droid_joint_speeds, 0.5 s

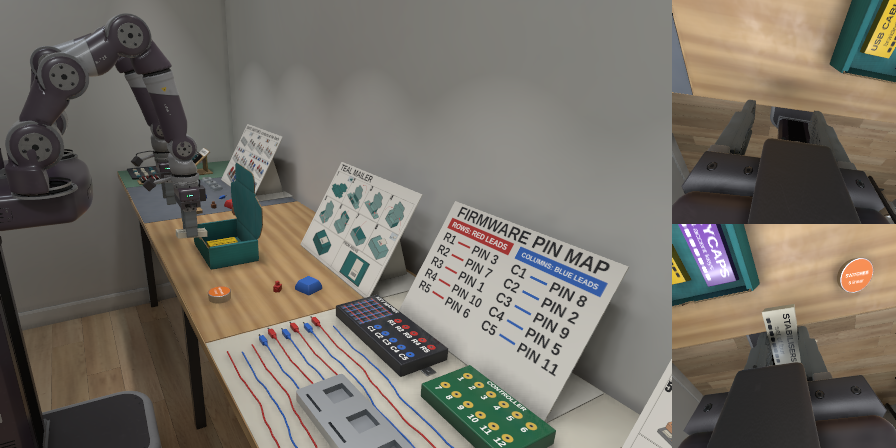R joints -3 28 19 120 3 13 0, 371 -172 947, 0 1 -100, 1 -100 -1, 35. L joints -3 14 43 105 0 18 3, 368 173 944, 0 0 -100, 1 -100 0, 70. Torso joints 781. Base. Camera 179 -1419 1396, 42 84 -34, 89 -45 1

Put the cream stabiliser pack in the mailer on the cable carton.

[0.01, 0.00, 0.00, 0.00, 0.01, 0.00, -0.01, 0.67, -0.01, 0.00, 0.00, 0.00, -0.01, 0.00, 0.01, 0.26, 0.000, 0.002, -0.049, 0.015]
